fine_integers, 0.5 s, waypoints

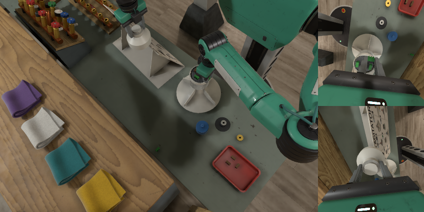R 446 -313 362, -1 1 -100, -100 8 1, 51. L 362 1 253, -1 1 -100, 99 13 -1, 21. Camera 757 266 1076, -19 -35 -92, -72 68 -11
44599,-31298,36167,21321,-23035,-190,5118,36173,97,25275,-20708,-23496,-6,2069

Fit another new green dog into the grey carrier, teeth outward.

44620,-31234,36259,21325,-23019,-165,4129,34765,-2469,23188,-21683,-22640,42,20
